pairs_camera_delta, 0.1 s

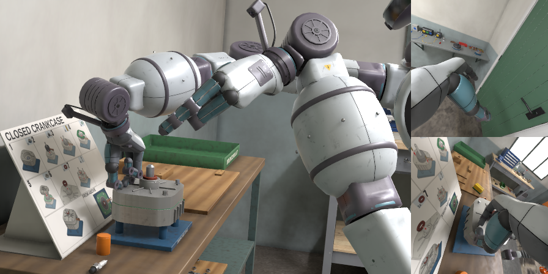R -193 121 1542, -6 98 17, 46 -12 88, 0, tips 27 43 133, 28 70 137, 9 56 79. L -43 -29 1008, -82 52 23, 14 -20 97, 68, tips 21 2 153, 21 -118 155, 9 -54 93. Base. Camera 1380, 7 -98 -17

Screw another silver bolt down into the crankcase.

R: position x=-2 y=+1 z=+0 rotation rx=+0.0 ry=+0.5 rz=+0.1 grip=+1 thumb thumb_x=+1 thumb_y=-1 thumb_z=+0 index index_x=-1 index_y=+1 index_z=+0 middle middle_x=+0 middle_y=+0 middle_z=+0 | L: position x=-1 y=+0 z=+0 grip=-1 thumb thumb_x=+0 thumb_y=-1 thumb_z=+0 index index_x=+0 index_y=+0 index_z=+0 middle middle_x=+0 middle_y=+0 middle_z=+0 | base forward=+0 left=+0 turn_left=+0.0
